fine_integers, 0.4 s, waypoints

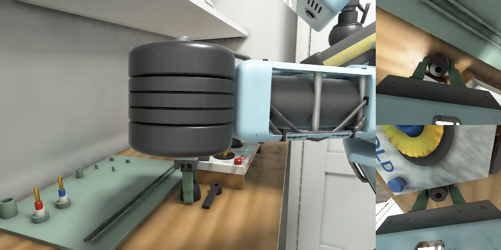R 398 -195 16, 0 -1 -100, 100 6 -1, 48. L 426 227 15, 1 1 -100, 30 -95 -1, 48. Base. Camera 179 714 287, 44 -87 -21, -89 -44 -3
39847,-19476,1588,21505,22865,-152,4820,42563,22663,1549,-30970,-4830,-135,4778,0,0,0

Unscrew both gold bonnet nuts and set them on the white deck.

39863,-19504,1599,21515,22868,-97,6419,42557,22639,1584,-30987,-4852,-148,6435,2,16,-2
